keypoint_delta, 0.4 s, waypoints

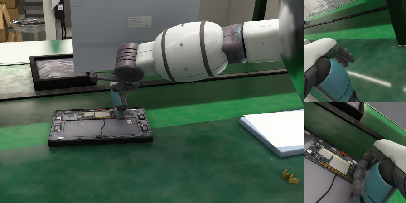R -83 513 975, 0 100 0, -16 0 99, 0, tips 24 48 132, 29 65 132, 9 54 86. L -362 284 429, 0 100 0, 91 0 -42, 119, tips 22 14 152, 30 -130 154, 6 -130 154. Camera 534, 2 42 91, 100 -5 0

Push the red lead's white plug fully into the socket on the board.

R508489502502500499502500499t500502500i500501502m500500500 L500501501499499500499500500
